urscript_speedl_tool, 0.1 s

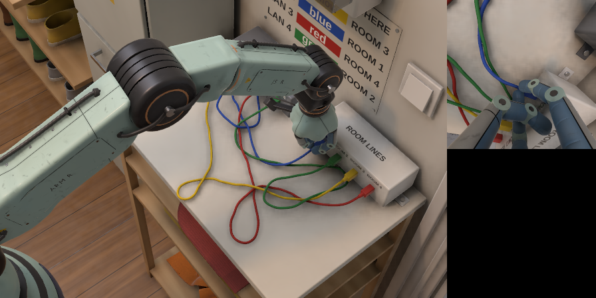R 186 1107 791, 10 99 7, 79 -12 61, 14, tips 0 28 100, 8 0 146, -9 0 146. Base. Camera 1149, 0 82 58, 100 0 0

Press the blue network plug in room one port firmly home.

speedl(in_tool([0.000, 0.000, 0.000, 0.00, 0.00, 0.00]), a=5)
rq_move(211)
set_thumb([0.000, 0.000, 0.000])
set_index([0.000, 0.000, 0.000])
set_middle([0.000, 0.000, 0.000])
set_base([0.000, 0.000, 0.00])
